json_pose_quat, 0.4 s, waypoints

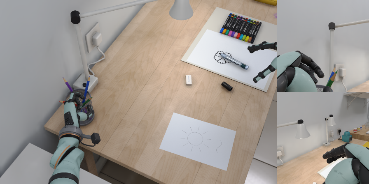R 493 -23 284, 35 69 -63, 93 -36 12, 81, tips 13 -10 103, 18 89 104, 3 90 105. L 636 413 124, 63 -66 -41, -75 -37 -55, 11, tips 14 -22 91, 14 -55 92, 5 -36 62. Camera 3 440 910, 61 -18 -77, -30 -95 -1
{"right": {"position": [0.493, -0.023, 0.284], "rotation": [0.196, -0.728, -0.533, -0.383], "gripper": 0.081, "thumb": [0.013, -0.010, 0.103], "index": [0.018, 0.089, 0.104], "middle": [0.003, 0.090, 0.105]}, "left": {"position": [0.636, 0.413, 0.124], "rotation": [0.045, 0.624, -0.560, 0.543], "gripper": 0.011, "thumb": [0.014, -0.022, 0.091], "index": [0.014, -0.055, 0.092], "middle": [0.005, -0.036, 0.062]}}

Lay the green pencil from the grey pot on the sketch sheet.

{"right": {"position": [0.493, -0.022, 0.284], "rotation": [0.196, -0.728, -0.533, -0.384]}, "left": {"position": [0.644, 0.404, 0.120], "rotation": [0.046, 0.621, -0.563, 0.543], "gripper": 0.009, "thumb": [0.015, -0.024, 0.091], "index": [0.014, -0.054, 0.092], "middle": [0.005, -0.036, 0.063]}}
